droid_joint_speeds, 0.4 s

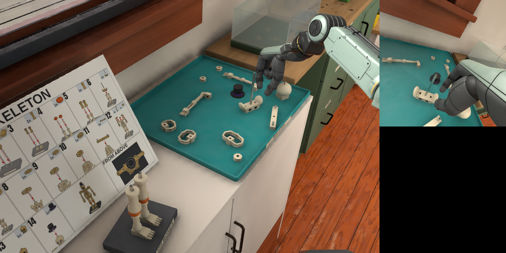R joints 42 -11 107 15 -60 -5, 445 -222 75, 12 17 -98, 81 -59 0, 9, tips 20 36 149, 21 76 150, 8 53 89, -13 48 80. Torso joints 748. Camera 165 718 694, 38 -68 -63, -87 -49 0

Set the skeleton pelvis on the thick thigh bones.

[-0.23, 0.03, -0.09, -0.14, 0.10, 0.25, 0.92, 0.000, 0.000, 0.000, 0.000, 0.000, 0.000, 0.000, 0.000, 0.000, 0.000, 0.000, 0.000, 0.000]
